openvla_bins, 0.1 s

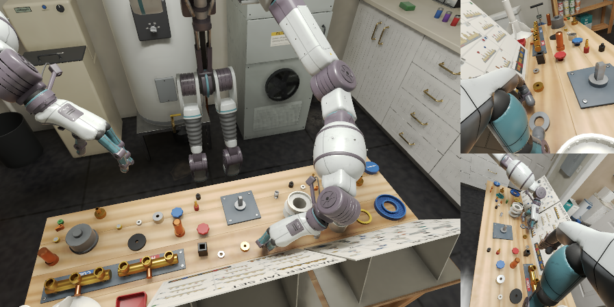R -329 6 704, 3 70 71, 95 21 -25, 119, tips 21 -14 152, 30 130 154, 6 130 155. L 144 270 867, -11 51 85, 88 -34 32, 27, tips 24 -25 133, 25 -92 135, 8 -54 93. Camera 835, -2 -70 -72

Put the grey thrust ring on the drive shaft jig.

128 128 128 128 128 128 255 128 128 128 128 128 128 128 128 128 128 130 129 128 128 128 60 128 128 128 128 128 128 128 128 128
